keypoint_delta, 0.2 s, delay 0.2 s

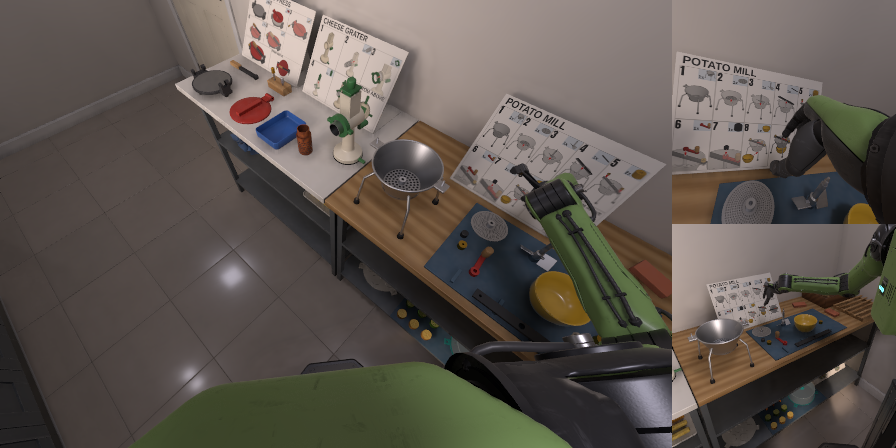R 518 568 444, 10 90 43, 91 -26 33, 27, tips 15 17 125, 15 75 125, 6 43 75, -10 40 66. Base. Camera 1633, 0 85 52, 100 0 0

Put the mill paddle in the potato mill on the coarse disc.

R570541457467469546445477544t500505500i500495500m500501500r500499500 B500500500
